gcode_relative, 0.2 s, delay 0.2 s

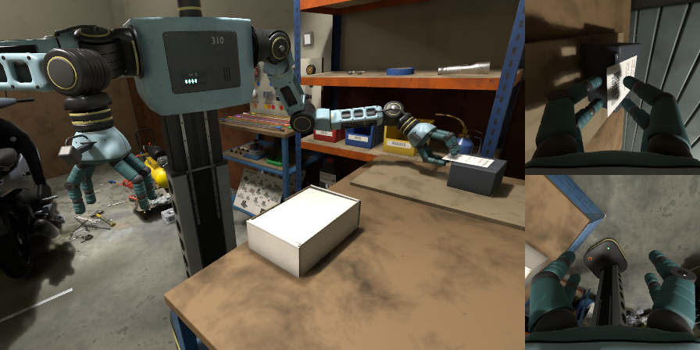R 329 -288 1031, 1 0 -100, -50 -86 0, 98, tips 19 -58 131, 19 57 131, -19 57 132, -19 -57 131. L 457 627 940, 85 15 -50, 49 9 87, 27, tips 19 21 131, 19 -22 131, -19 -22 131, -19 21 131. Base. Camera 867 -290 1257, -79 47 -39, 53 85 -6

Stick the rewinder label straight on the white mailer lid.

T1 G91 G1 X0.0 Y0.0 Z0.0 A0.0 B0.0 C0.0 S61.6
T1 M100 (thumb) 0.0 9.0 0.1
T1 M100 (index) 0.0 -7.7 0.1
T1 M100 (middle) 0.0 -7.1 0.1
T1 M100 (ring) 0.0 8.2 0.1
T2 G91 G1 X0.0 Y0.0 Z0.0 A0.0 B0.0 C0.0 S11.0
T2 M100 (thumb) 0.0 -4.0 0.0
T2 M100 (index) 0.0 3.6 0.0
T2 M100 (middle) 0.0 3.6 0.0
T2 M100 (ring) 0.0 -3.6 0.0
